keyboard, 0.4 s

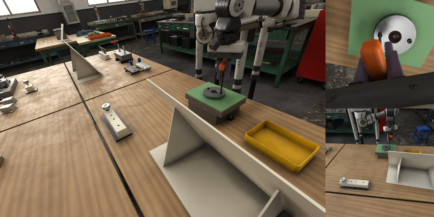R 198 256 555, 0 100 -1, -87 1 49, 17. Base. Camera 429, -6 56 83, 99 11 0

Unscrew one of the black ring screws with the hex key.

> d1 w1 q49 x17
